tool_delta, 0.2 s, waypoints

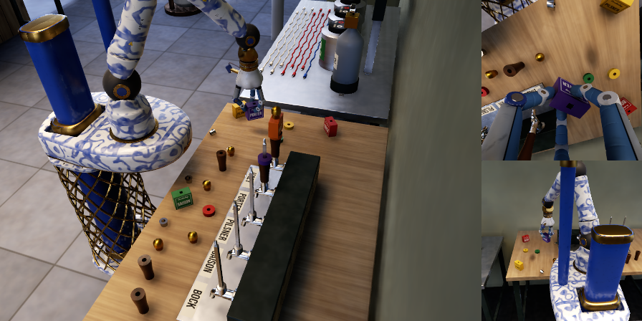R 5 746 1138, 1 100 1, 95 -2 31, 29, tips 0 -21 146, 21 12 146, -20 11 146. Base. Camera 941, -3 66 75, 100 4 0

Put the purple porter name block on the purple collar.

R467493462501500487485t500506498i489495495m512495495 B500500500
